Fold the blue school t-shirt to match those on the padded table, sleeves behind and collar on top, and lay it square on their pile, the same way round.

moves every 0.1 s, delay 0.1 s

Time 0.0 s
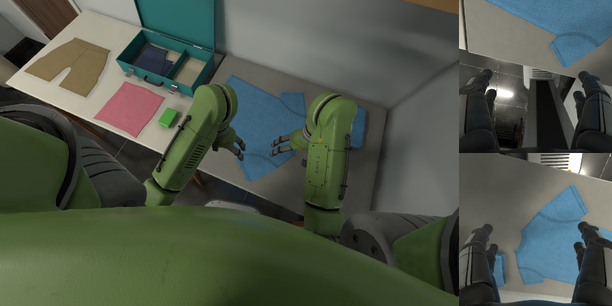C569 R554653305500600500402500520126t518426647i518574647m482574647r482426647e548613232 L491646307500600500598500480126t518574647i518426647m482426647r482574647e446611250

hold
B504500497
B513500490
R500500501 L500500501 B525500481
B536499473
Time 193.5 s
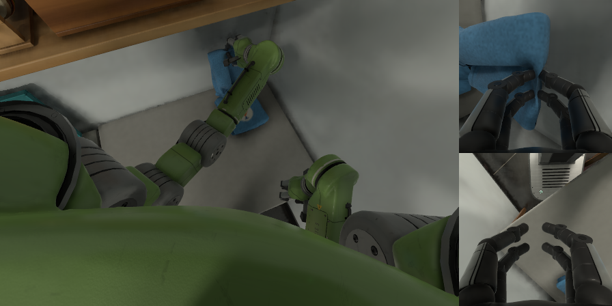C569 R551660271500600500402500520019t518482646i518518647m482518646r482482646e545621198 L501636406461553575475415547000t519509647i518493646m482493646r482509646e481612297

hold
hold
hold
hold
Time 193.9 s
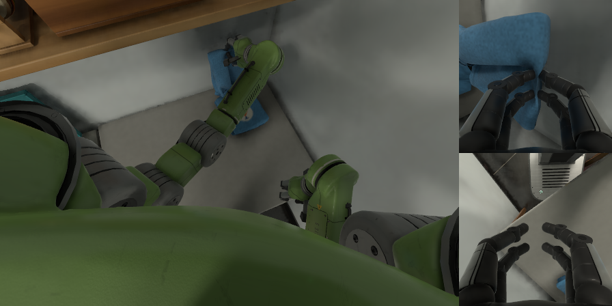C569 R551660271500600500402500520019t518482646i518518647m482518646r482482646e545621198 L501636406461553575475415547000t519509647i518493646m482493646r482509646e481612297

L500501497
L501504495
L502505493
L503506493
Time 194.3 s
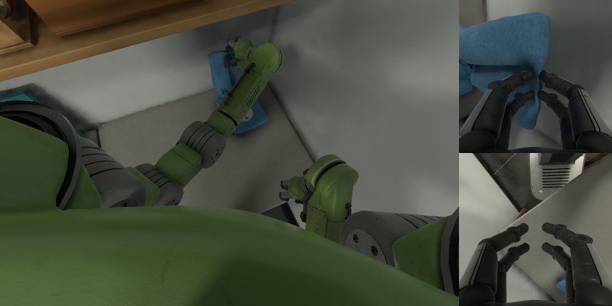C569 R551660271500600500402500520019t518482646i518518647m482518646r482482646e545621198 L501637405461553575475415547000t519509647i518493646m482493646r482509646e480613296

L503506492
L503507492499500500500
L504507491
L504508490
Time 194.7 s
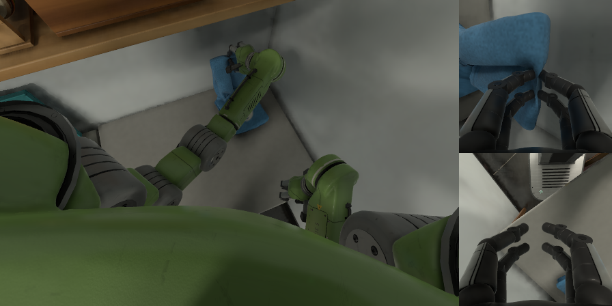C569 R551660271500600500402500520019t518482646i518518647m482518646r482482646e545621198 L503640402461554575475416547000t519509647i518493646m482493646r482509646e481614294

L504508489
L505507489500500499500
L505507488
L505508488499500500500
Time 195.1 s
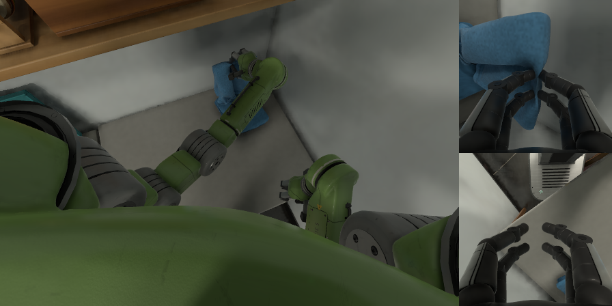C569 R551660271500600500402500520019t518482646i518518647m482518646r482482646e545621198 L505644397461554575474416548000t519509647i518493646m482493646r482509646e481616292

L506508487
L506508486
L506507486
L506507486
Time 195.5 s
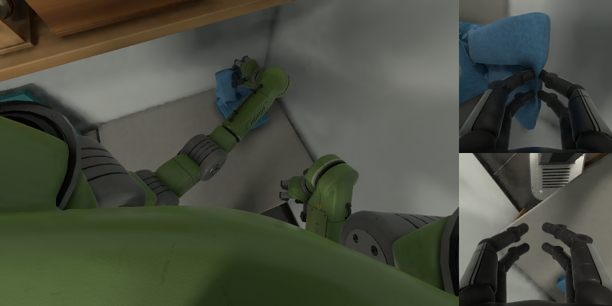C569 R551660271500600500402500520019t518482646i518518647m482518646r482482646e545621198 L508648392461555574475416548000t519509647i518493646m482493646r482509646e481618289

L506508487
L506509487499500499500
L506509487
L505509487
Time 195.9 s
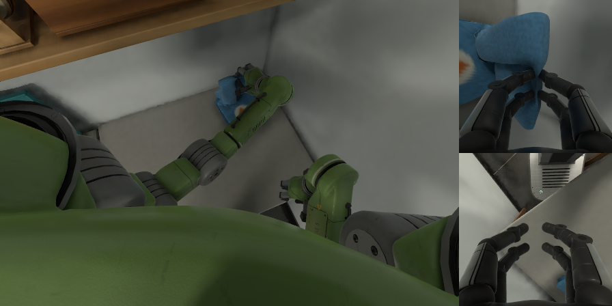C569 R551660271500600500402500520019t518482646i518518647m482518646r482482646e545621198 L511651387461555574474417549000t519509647i518493646m482493646r482509646e481619286

L505510487
L505510487
L506510487
L506509488
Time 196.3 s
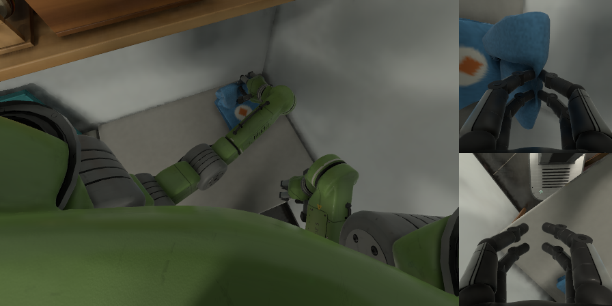C569 R551660271500600500402500520019t518482646i518518647m482518646r482482646e545621198 L514656381461555574474417549000t519509647i518493646m482493646r482509646e481621284

L504509489499500500500
L504510489
L504510490
L504510491
